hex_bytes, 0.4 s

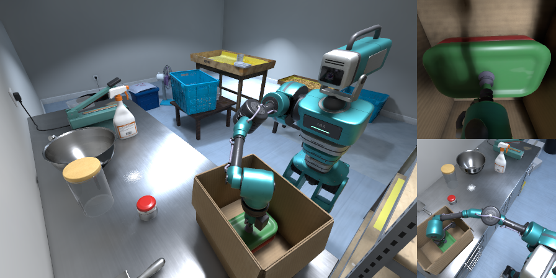R 124 529 330, 0 100 0, 75 0 67, 40. Camera 583, 1 55 83, 100 -1 0

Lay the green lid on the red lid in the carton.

80D8285CE7DC7EB7FF000
